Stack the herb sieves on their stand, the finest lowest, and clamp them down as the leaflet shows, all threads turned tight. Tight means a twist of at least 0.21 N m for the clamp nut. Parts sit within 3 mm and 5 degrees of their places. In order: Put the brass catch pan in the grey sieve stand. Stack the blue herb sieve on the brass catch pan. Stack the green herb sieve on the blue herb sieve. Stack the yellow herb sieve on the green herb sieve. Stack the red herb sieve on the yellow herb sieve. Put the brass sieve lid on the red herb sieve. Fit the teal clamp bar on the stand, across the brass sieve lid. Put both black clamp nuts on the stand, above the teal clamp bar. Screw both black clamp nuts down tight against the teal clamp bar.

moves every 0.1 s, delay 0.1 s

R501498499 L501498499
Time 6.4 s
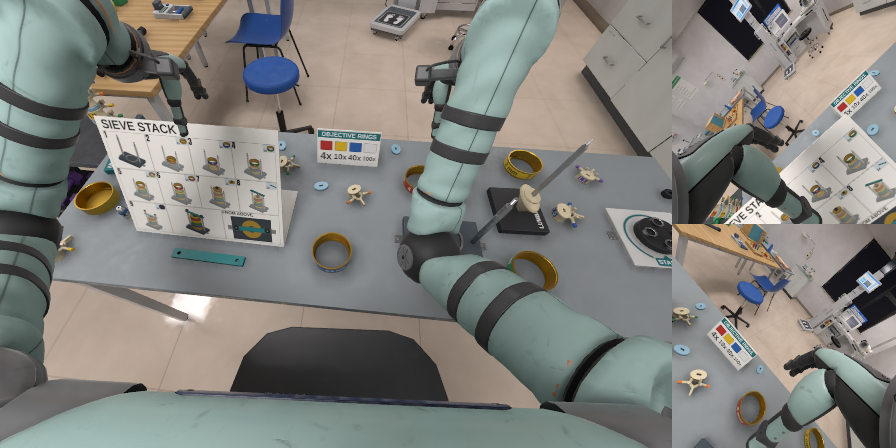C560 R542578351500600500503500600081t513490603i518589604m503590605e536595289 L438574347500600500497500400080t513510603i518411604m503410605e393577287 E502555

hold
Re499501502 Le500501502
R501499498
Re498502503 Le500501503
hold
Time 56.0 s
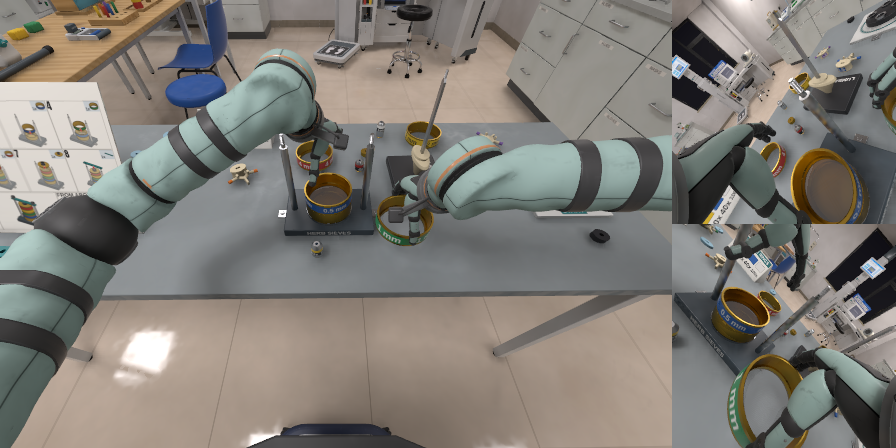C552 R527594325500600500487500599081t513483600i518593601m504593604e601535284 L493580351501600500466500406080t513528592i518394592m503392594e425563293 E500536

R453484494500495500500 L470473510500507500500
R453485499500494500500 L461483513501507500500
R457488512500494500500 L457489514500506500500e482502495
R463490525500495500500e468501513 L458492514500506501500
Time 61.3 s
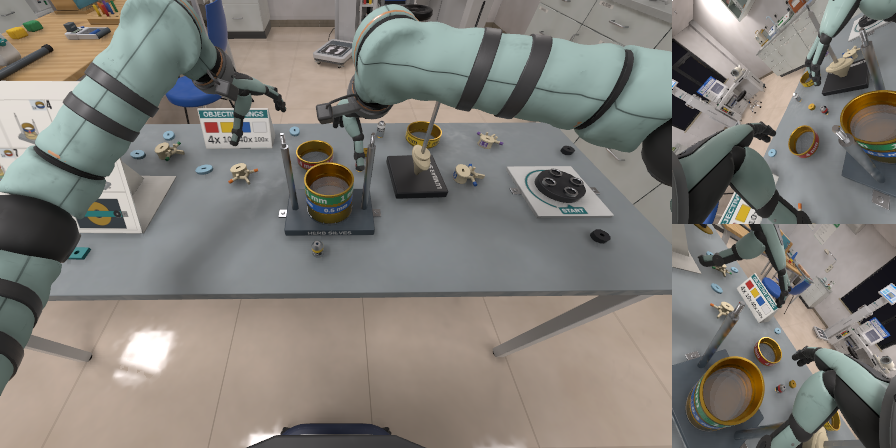C552 R508574349501600499472501596081t513471592i518607593m504608594e579532294 L463573362500600500451500413080t513528592i518394592m503392594e412562289 E500536

R550500497500500500500
R550505496e537505482
R549509496e535506480
R547513496e532510480
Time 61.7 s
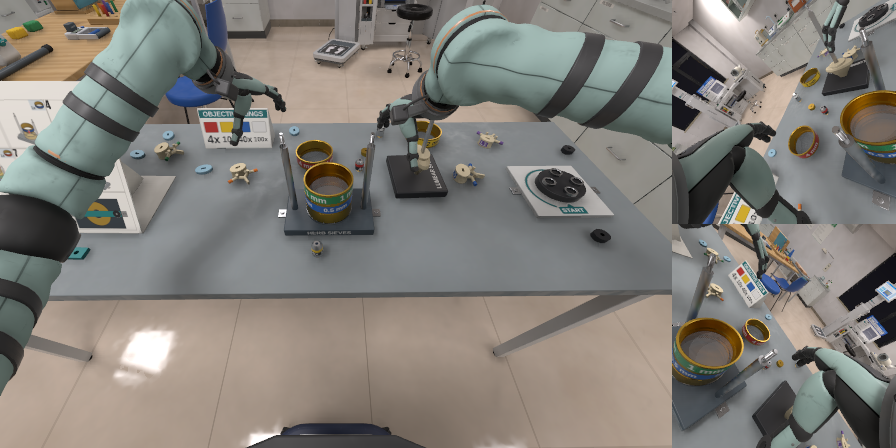C552 R530575349501600500472501596081t513471592i518607593m504608594e597533286 L463573362500600500451500413080t513528592i518394592m503392594e412561289 E500536

R546515496500500500500e528509480
R546516500
R546516505
R545516509500501500500
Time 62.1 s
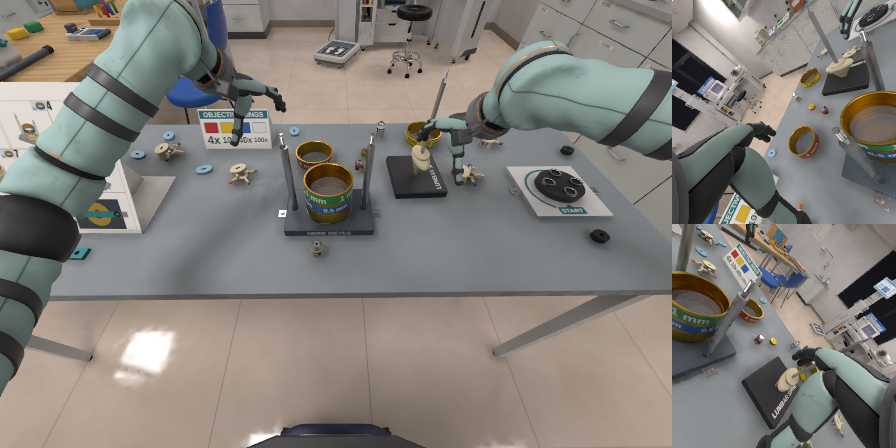C552 R550583349500600500471500596081t513471592i518607593m504608594e611536277 L463573362500600500451500413080t513528592i518394592m503392594e412562289 E500536

R544515513
R543514517
R542513519
R537511519
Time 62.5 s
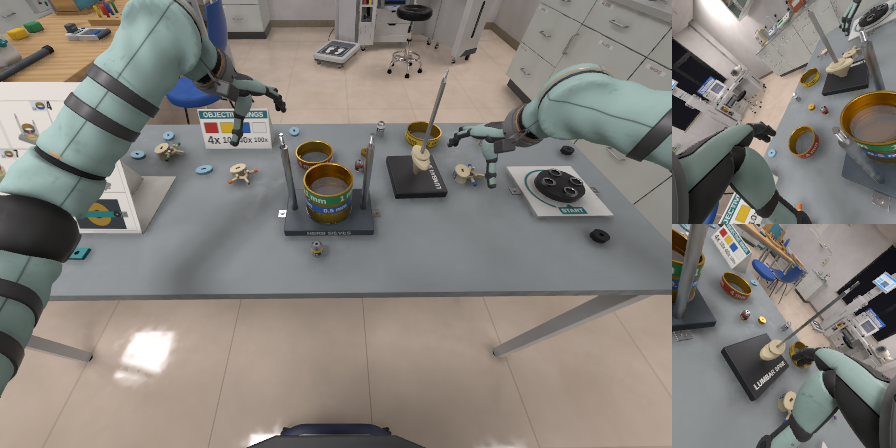C552 R572591357500600499472501596081t513471592i518607593m504608594e617542271 L463573362500600500451500413080t513528592i518394592m503392594e412562289 E500536

R530510517
R521507512
R513503507
R506500502
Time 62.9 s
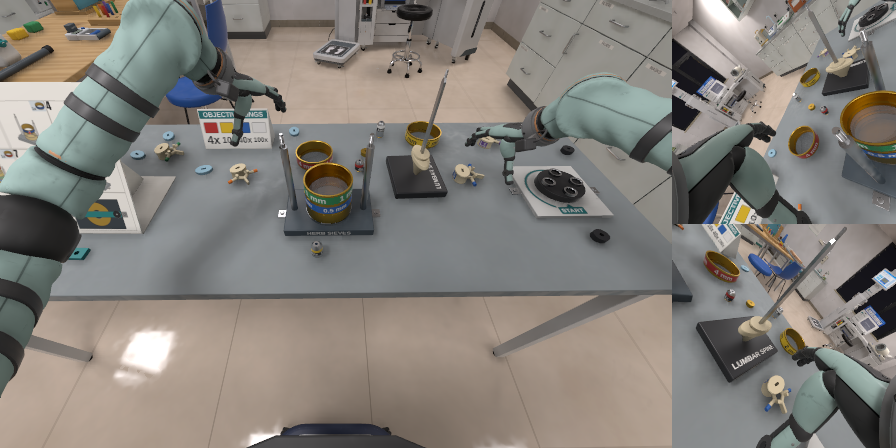C552 R583595363500600499472501596081t513471592i518607593m504608594e616545272 L463573362500600500451500413080t513528592i518394592m503392594e411562289 E500536

hold
R499498499
hold
hold
B507498500
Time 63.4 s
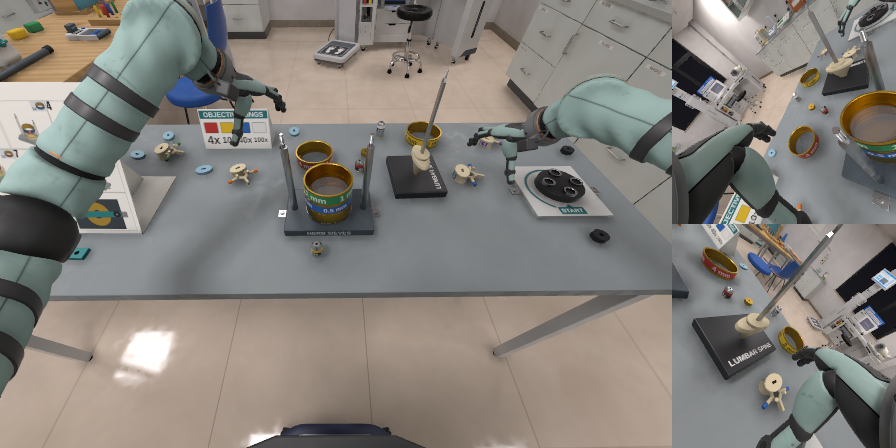C552 R583595364500600500472500596081t513471592i518607593m504608594e616546273 L463573362500600500451500413080t513528592i518394592m503392594e412562289 E500536

B518493500
B530489501
B540486502
B547484501
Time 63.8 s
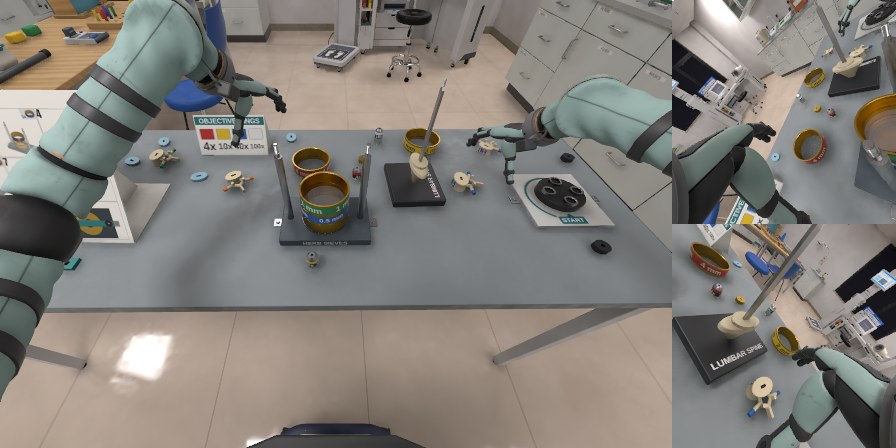C552 R583595365500600500472500596081t513471592i518607593m504608594e616546274 L463573363500600500451500413080t513528592i518394592m503392594e412562291 E500536

B550482501
B549482501
B545484501
B538487501
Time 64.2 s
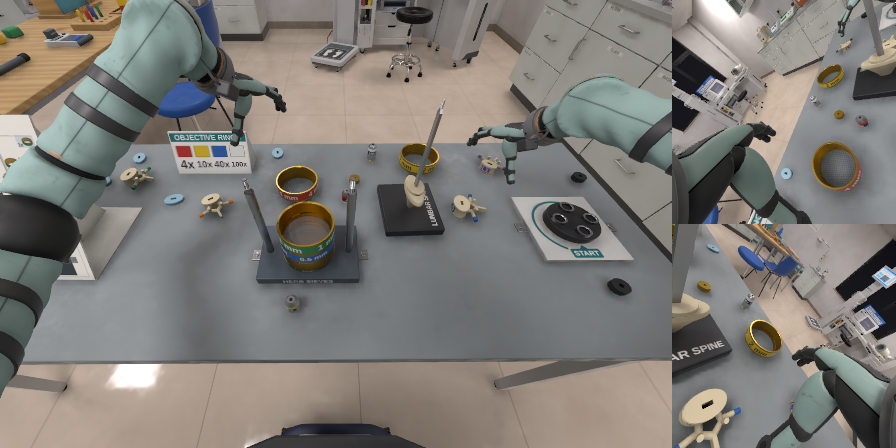C553 R583595363500600499472501596081t513471592i518607593m504608594e616545272 L463573362500600500451500413080t513528592i518394592m503392594e411561288 E500536

B528490501
B515495501
hold
hold
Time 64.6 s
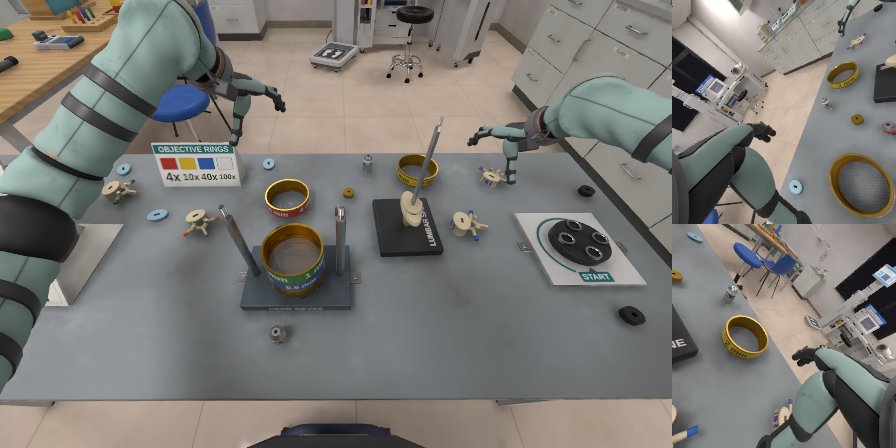C553 R583595363500600499472501596081t513471592i518607593m504608594e616545270 L463573361500600500451500413080t513528592i518394592m503392594e410561287 E500536

hold
hold
hold
hold
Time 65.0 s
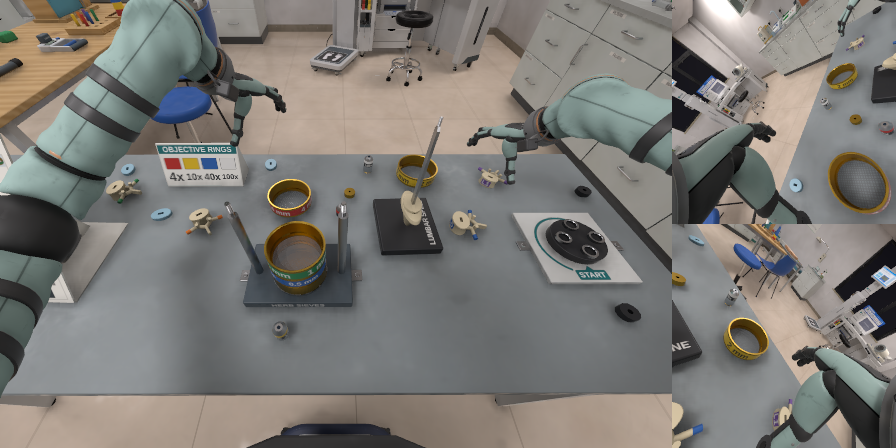C552 R583595364500600499472501596081t513471592i518607593m504608594e616546273 L463573362500600500451500413080t513528592i518394592m503392594e412562289 E500536

hold
hold
hold
hold
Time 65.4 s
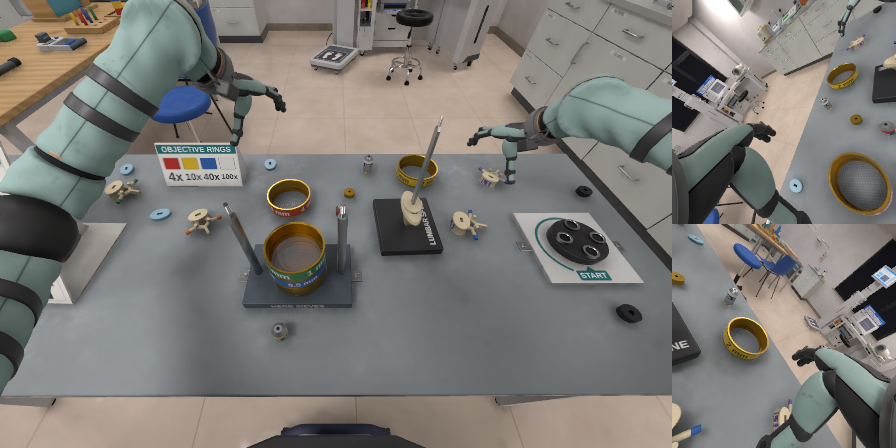C552 R583595364500600500472500596081t513471592i518607593m504608594e616546273 L463573362500600500451500413080t513528592i518394592m503392594e412562289 E500536

R491501505 L502508498500502500500
R481503511 L505517496500504500500
R471506518 L507527494500507500500
R463508523 L510536493500509500500
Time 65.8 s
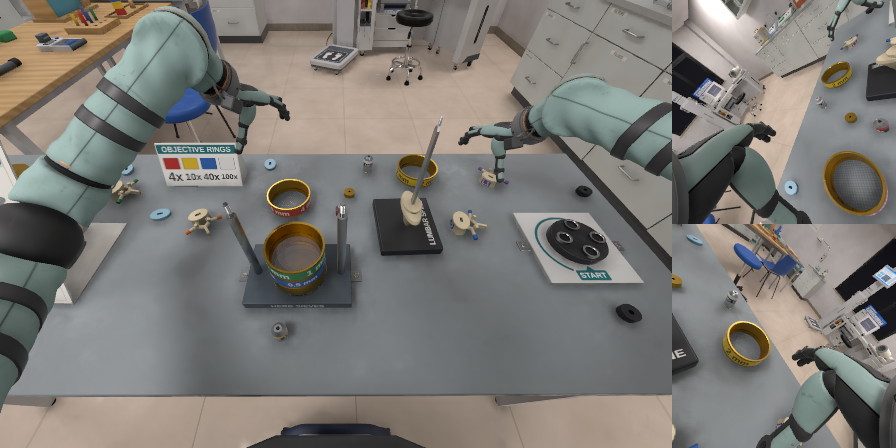C552 R577596367500600499472501596081t513471592i518607593m504608594e613547276 L465579362500600500447500415080t513528592i518394592m503392594e411564289 E500536

R458509526 L511541492500509500500
R457509527501501500500 L511542492500510500500
R461510523 L510538493500509500500
R469512518 L508532494500507500500
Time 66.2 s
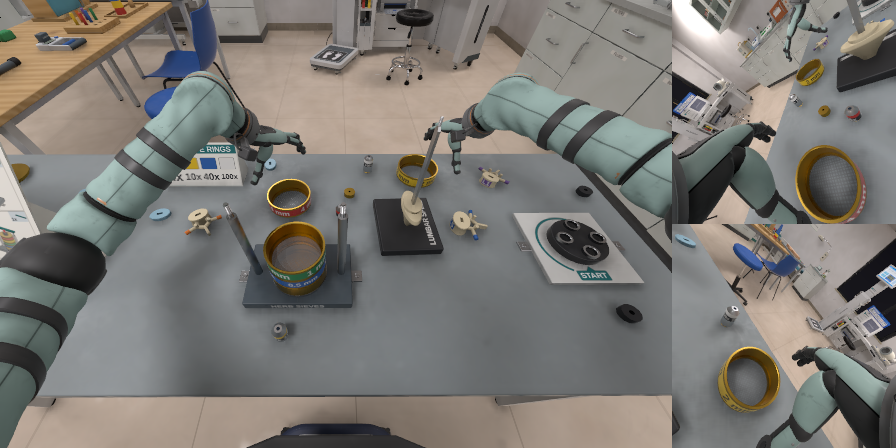C552 R558602380500600499473501596081t513471592i518607593m504608594e594552290 L470599358500600500434500424080t513528592i518394592m503392594e413577285 E500536

R481512511 L504523495500506500500
R492512503 L501514497500504499500
R498507499 L501506498
L500500499500500500500
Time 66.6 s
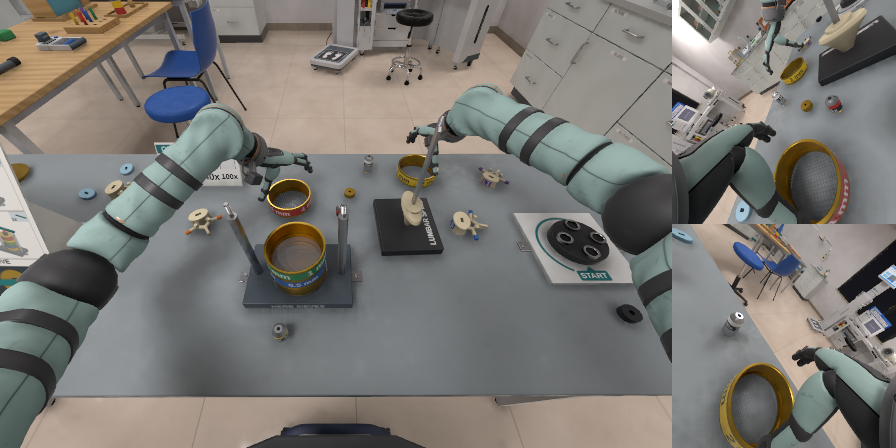C552 R553607383500600500473500596081t513471592i518607593m504608594e587556293 L472607357500600500430500429080t513528592i518394592m503392594e414582283 E500536

hold
L500498499
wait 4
L499498499
hold
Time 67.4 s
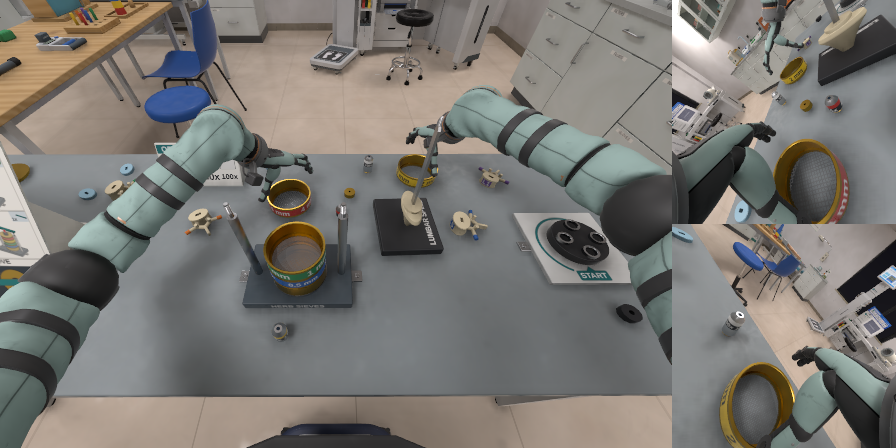C552 R553607383500600500473500596081t513471592i518607593m504608594e587556293 L471607358500600500430500429080t513528592i518394592m503392594e414581284 E500536

hold
hold
R499503497 L499503499
R499508497 L498508499
R500512498 L499513498
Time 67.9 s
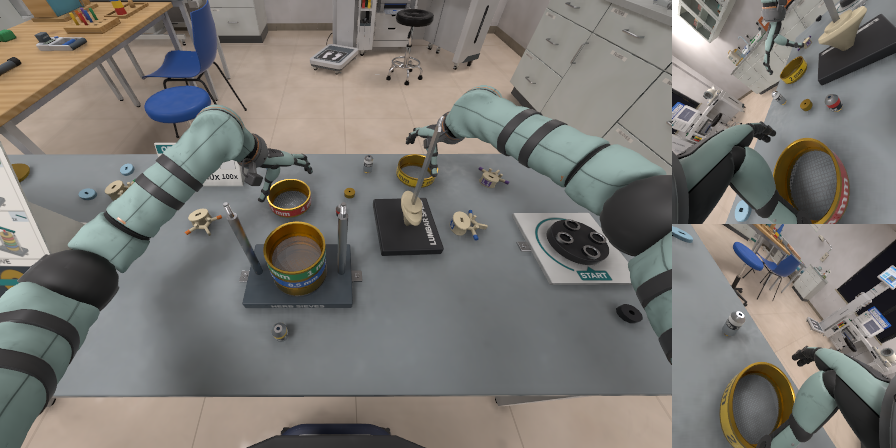C552 R553609383500600500473500596081t513471592i518607593m504608594e587557293 L471609358500600500430500429080t513528592i518394592m503392594e414583283 E500536

R500514498 L499514498
R500511498 L499511499
R500506498 L500507499
hold
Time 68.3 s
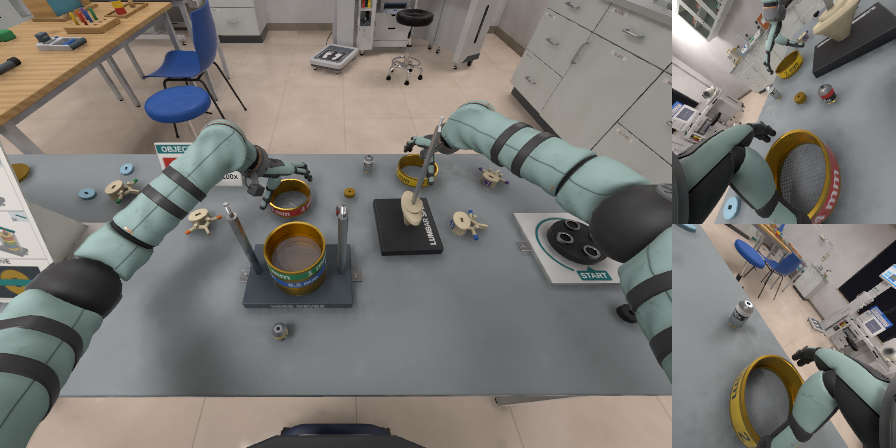C552 R553614383500600500473500596081t513471592i518607593m504608594e587559292 L471614358500600500430500429080t513528592i518394592m503392594e414585282 E500536

hold
hold
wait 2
Rt500505504i500495504m500494504 Lt500495504i500504503m500506504
hold
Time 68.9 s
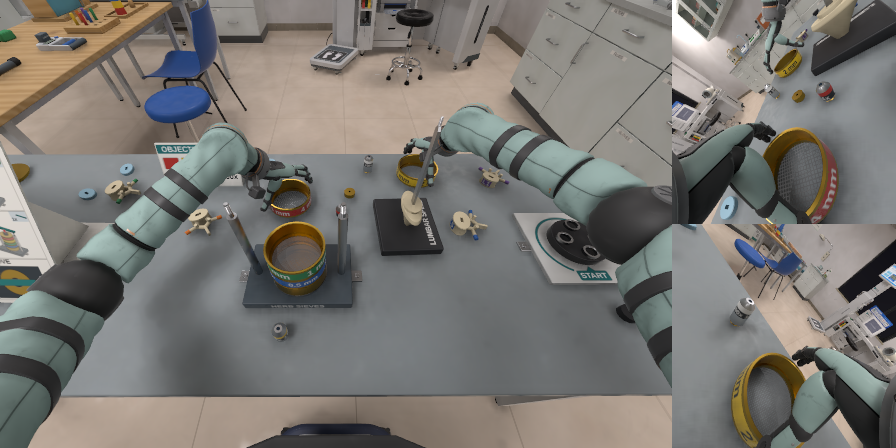C552 R553615383500600500473500596081t512472592i518606593m504606595e586560293 L471615358500600500430500429080t512528593i518394593m503393595e414585282 E500536

Ri500495504m500494504 Li500503503m500506504
Ri500495504m500495504 Li500503503m500505504
Rt500502501i500494504m500495503 Lt500499501i500504503m500505503
Rt500502501i500493504m500495503 Lt500498501i500506504m500505503
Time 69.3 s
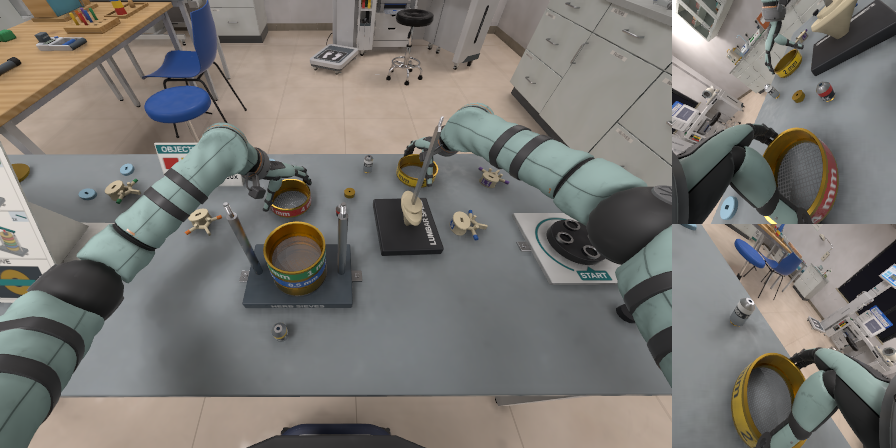C552 R553615383500600500473500596081t513477596i518600598m504600600e586560293 L471615358500600500430500429080t513523596i518398597m503400599e414585282 E500536

Rt500503502i500498501m500495503 Lt500497502i500506504m500505503
Rt500504503m500495503 Lt500497502i500503502m500505503
Rt500504503m500495503 Lt500496502i500499499m500505503
Ri500499501m500499501 Lt500498501m500505502
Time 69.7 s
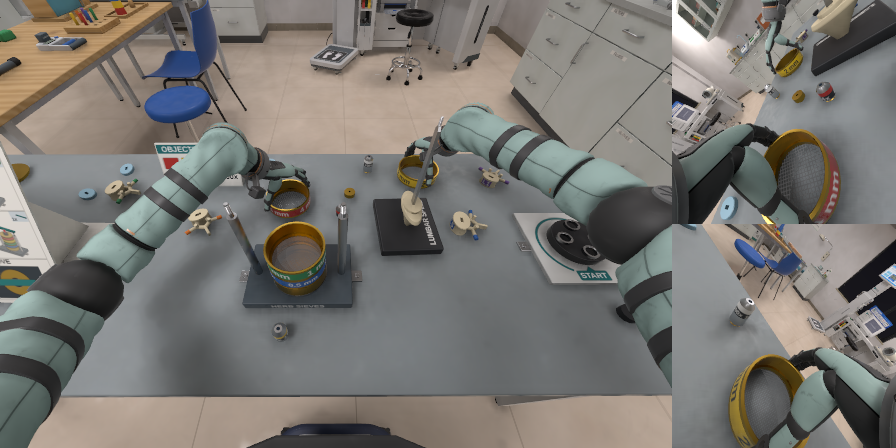C552 R553615383500600500473500596081t513480598i518597600m504594603e586560293 L471615358500600500430500429080t513520598i518403600m503406603e414585282 E500536

Rt500504501i500495502m500498500 Li500503502m500501500
Rt500509503i500491503m500496500 Lt500494503i500508504m500503500
Rt500513504i500489503m500493500 Lt500488504i499511504m500505500
Ri500491503m500493501 Lt500486505i499510503m500506501
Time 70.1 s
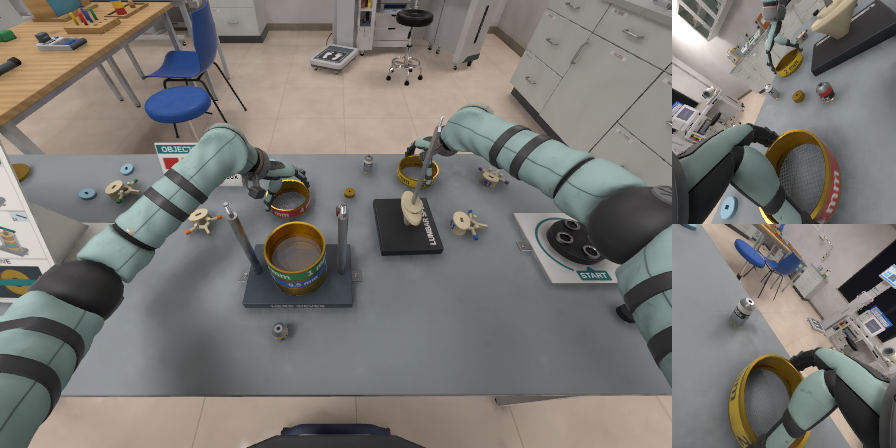C552 R553615383500600500473500596081t513482599i518593601m504593603e586560293 L471615358500600500430500429080t513519599i518406601m503408603e414585282 E500536

Rt500514504i500491503m500492502 Lt500485505i499510504m500507502
hold
Ri499490504
hold
Rt499511503i500488504m500490502
R500497498 L499498499
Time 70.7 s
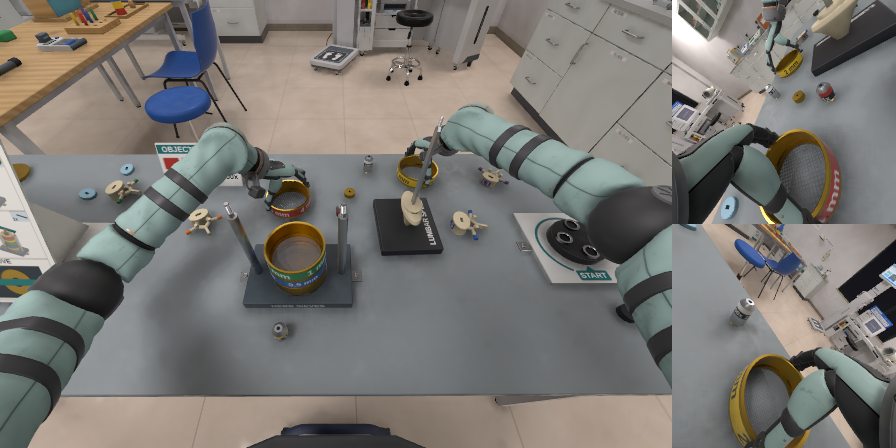C552 R553615383500600500473500596081t514485600i518595601m504594603e586560293 L471615358500600500430500429080t513517600i518405601m503408604e414585282 E500536

R500492498 L499493499
R500482499 L500484499
R499469498e500484502 L500473498
R499457497e500478502 L500463498
